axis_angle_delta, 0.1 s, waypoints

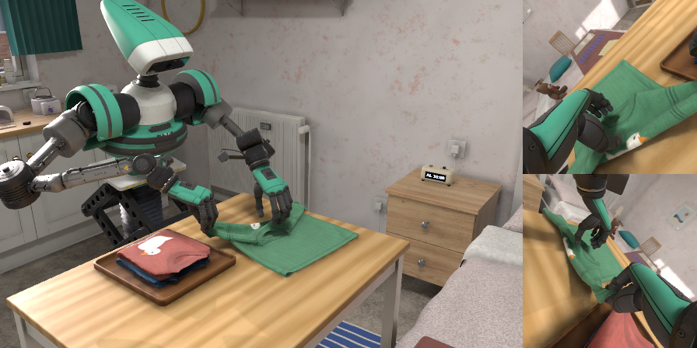R 513 -178 73, 18 11 -98, 83 52 21, 0, tips 14 43 124, 22 51 126, 6 47 124, -12 47 122, -28 49 109. L 577 -10 54, -1 -1 -100, -98 21 1, 47, tips 15 -16 124, 21 -78 125, 4 -78 125, -12 -79 121, -28 -80 109. Base. Camera 1342 -932 604, -61 72 -33, 77 64 -2

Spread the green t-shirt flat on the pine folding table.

right position: 0.0 0.0 0.0; rotation: 0.07 -0.17 -0.98 0.4; thumb: 0.8 4.0 -2.5; index: -0.3 -2.6 -1.4; middle: -0.1 -0.9 -0.5
left position: 0.0 -0.3 -2.6; rotation: 0.00 -0.04 1.00 1.1; gripper: 4.8; thumb: 0.0 0.0 0.0; index: 0.0 0.0 0.0; middle: 0.0 -0.1 0.0; ring: 0.0 0.0 0.0; little: 0.0 0.0 0.0
base: 0.0 0.0 0.1
